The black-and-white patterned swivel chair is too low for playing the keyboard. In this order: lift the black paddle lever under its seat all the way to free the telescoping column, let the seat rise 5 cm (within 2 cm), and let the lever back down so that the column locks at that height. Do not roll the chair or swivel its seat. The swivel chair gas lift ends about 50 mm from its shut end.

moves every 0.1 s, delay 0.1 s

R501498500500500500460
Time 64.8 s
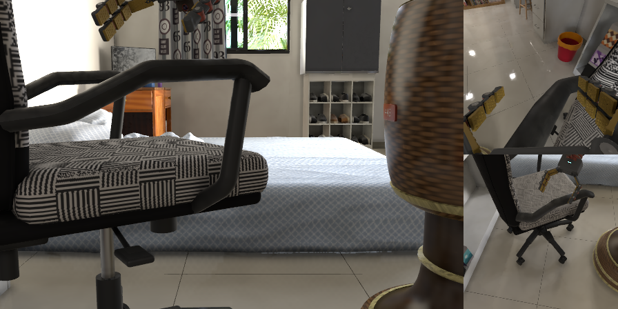C508 R470481420466560428409497540132e541345463

R498497492504500501460
R493496479510500501460
R492498466517501500500
R493504457521502499500
R497512455523504499460
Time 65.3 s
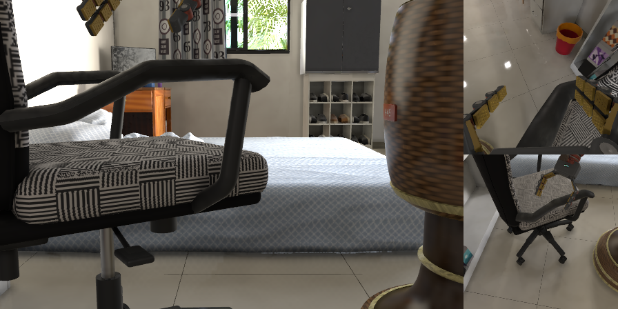C508 R467481409466572439409490540122e544341454

R500520457523505500460
R505530463522507501460
R509538471521508502460
R512542481520509503463
R512542491518509504500
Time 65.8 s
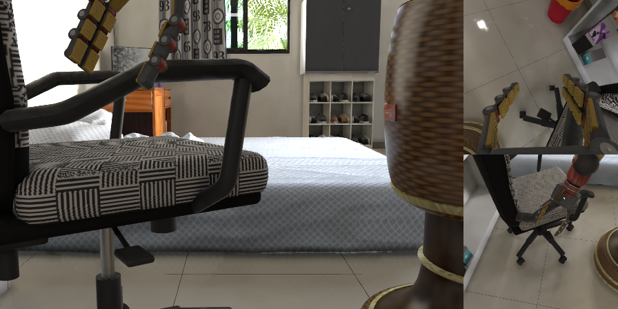C508 R468497389461589477414473542081e547344429

R511541499517509505500
R510543506517509508500
R509545512518510510500e504553471
R510545518517510512500
R508544521516510513500
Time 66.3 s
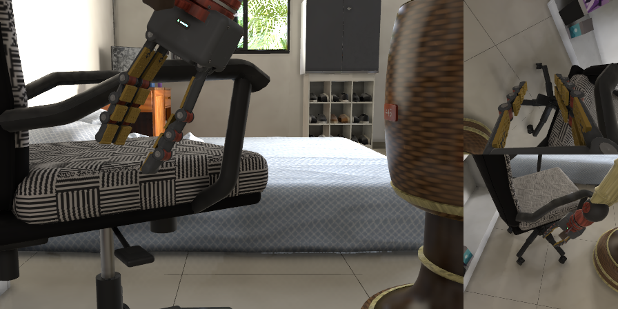C508 R473520391449585514426449544055e554369414

R510544526516509515500
R510543529516508516500
R511542532514508516500
R510540532513507515500
R511538531512505514500
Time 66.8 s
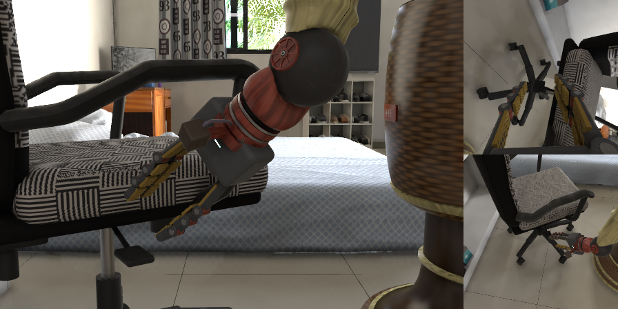C508 R478543405435562544450421536055e553400402

R510533527511504513500
R507520518506502509500
hold
R501499502500500501500
hold
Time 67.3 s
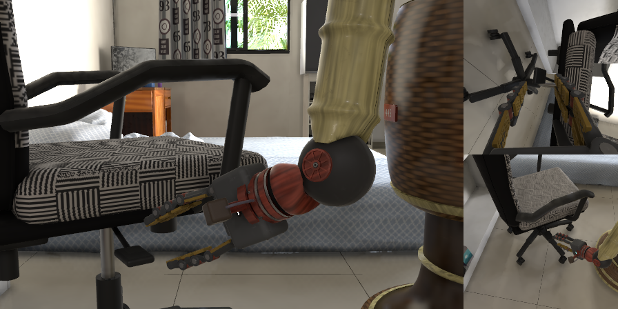C508 R480554413429545554464411528055e554423399

hold
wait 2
R500497501
hold
R501497501
hold
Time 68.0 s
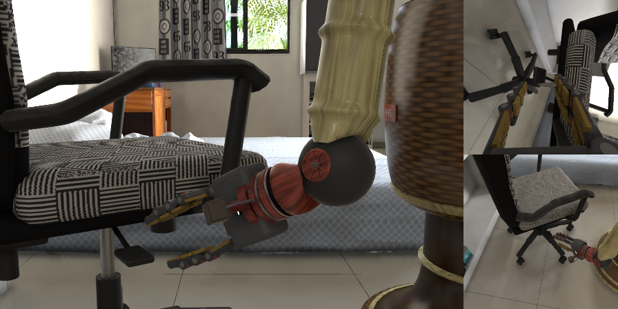C508 R481554414429545554464411527055e554423399

hold
R500499501
R496503505501500501500
R488511511503500504500
R482517516505500506500
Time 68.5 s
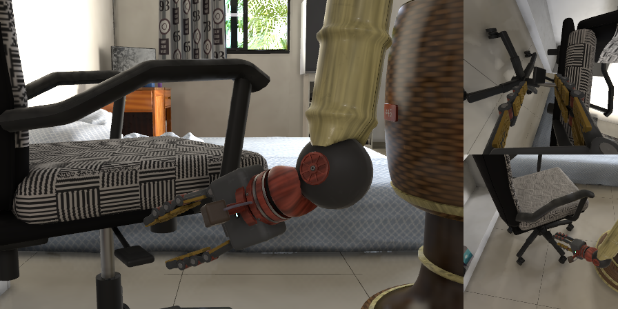C508 R479555415429544555465410526055e553424399

R479519518505500507500
R478516519505499508500
R478514519505499508500
R481511517504499506500
R484507513502499504500
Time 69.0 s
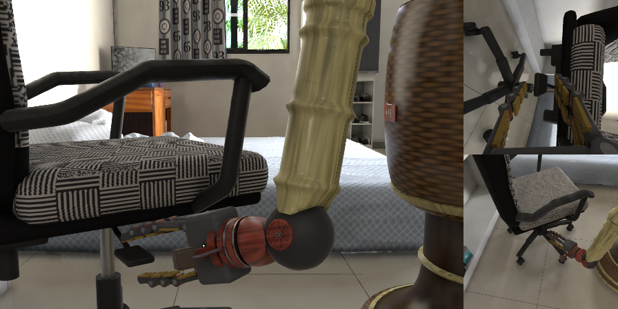C508 R468565425424529559477404517055e548444404

R490503508501499502500
R495500504
hold
R500498500500500501500
hold
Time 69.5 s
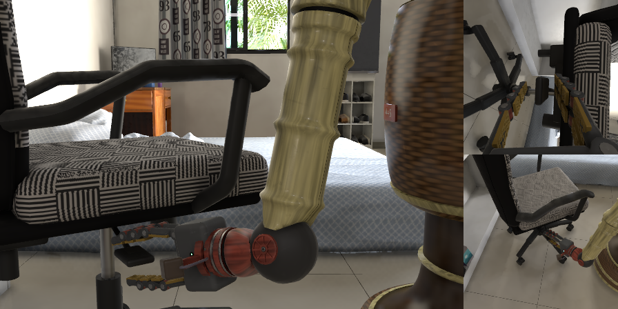C508 R464567427423526558479403516055e546450407

hold
R500456501505500506500
R501422501508500511500
R500437499506500509500
R499471500
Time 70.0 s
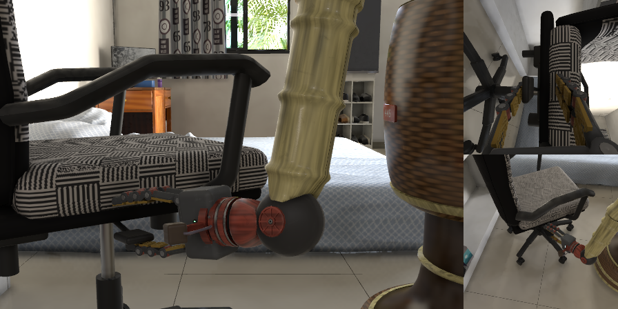C508 R465550428421515559488401509064e546441406

hold
hold
R498497501
hold
R499498501
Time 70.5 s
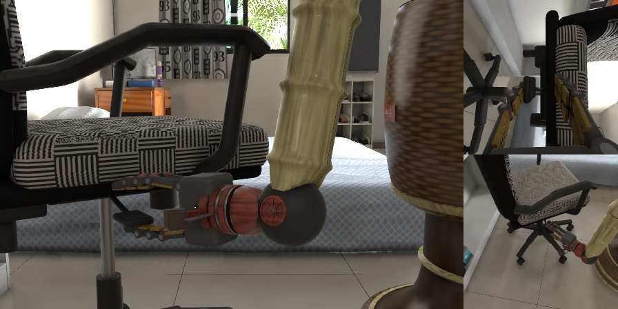C508 R464546427421513560490401508055e547438406

R499503501
R499508501500500501540
R499511501500500500540
R500512499500500499540
R509510495498500497540
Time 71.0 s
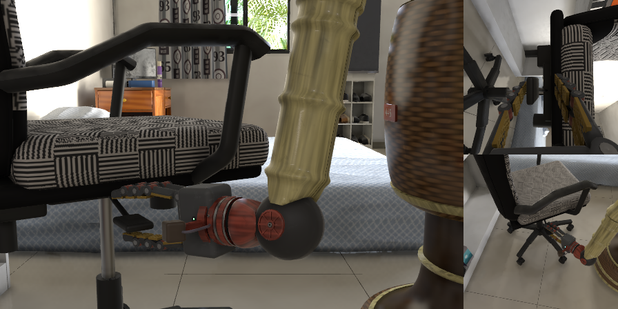C508 R464550428421512560490401507058e546442406

R517505488496500496540
R525499481494500494540
R533497477494500491540
R535493475494500491540
R534490475494500492538
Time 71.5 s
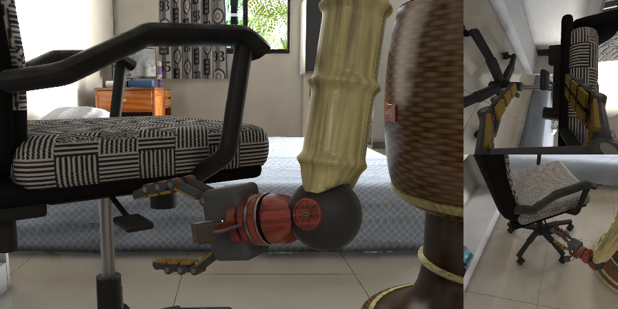C508 R476552419423525559480403515099e551436400

R531489478494500493500
R525489482495501494500
R515493490497501496500e511488498
hold
hold
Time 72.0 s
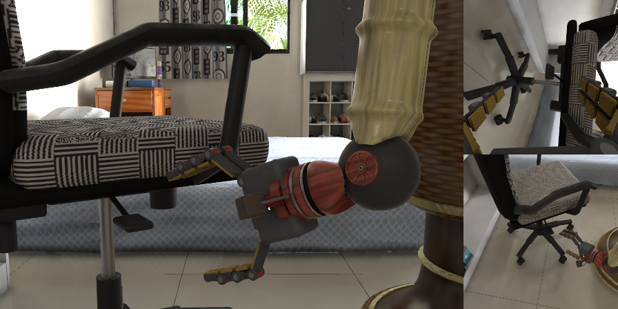C508 R488548409426537556470407523132e560422394

hold
hold
hold
R501497500
hold
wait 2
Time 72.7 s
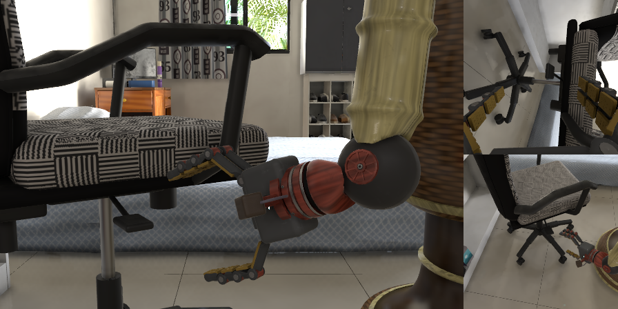C508 R488548409426537556470407523132e560422394

hold
hold
hold
hold
hold
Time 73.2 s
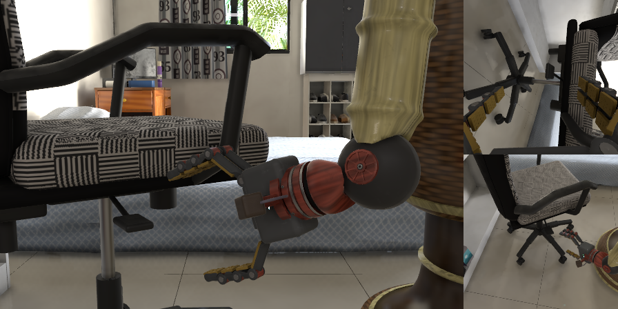C508 R488548409426537556470407523132e560422394

hold
hold
hold
hold
hold
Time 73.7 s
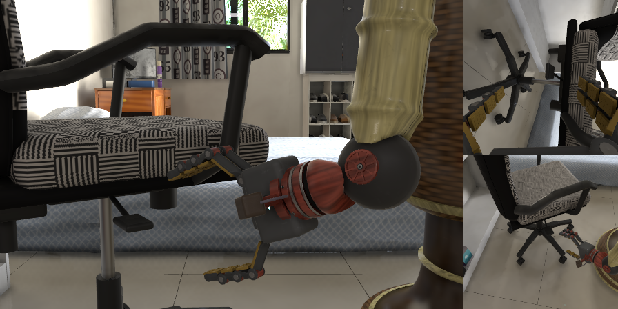C508 R488548409426537556470407523132e560422394

done
